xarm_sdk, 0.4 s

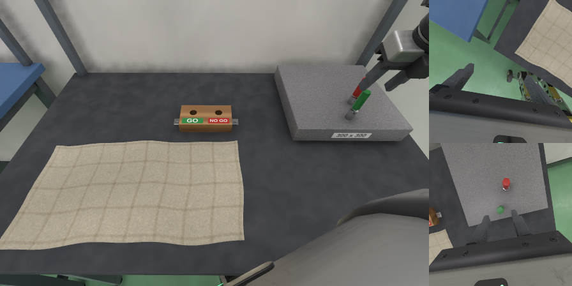R 310 -515 175, 28 -14 -95, -44 -90 0, 46. L 322 410 226, 17 -2 -98, -10 -99 0, 110. Base. Head -24 52. Camera 108 -30 452, 56 -25 -79, -41 -91 0
right.set_servo_cartesian([309.8, -514.7, 174.8, 179.9, -18.1, -26.4])
right.set_gripper_position(355)
left.set_servo_cartesian([322.5, 409.8, 226.4, 179.9, -10.0, -6.0])
left.set_gripper_position(850)
base.move(0.0, 0.0, 0.0)
head.move(-24.0, 52.0)

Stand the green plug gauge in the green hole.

right.set_servo_cartesian([324.1, -522.2, 124.9, 179.9, -18.2, -26.4])
right.set_gripper_position(356)
left.set_servo_cartesian([322.5, 409.3, 226.7, 179.9, -10.0, -6.0])
head.move(-23.9, 51.8)
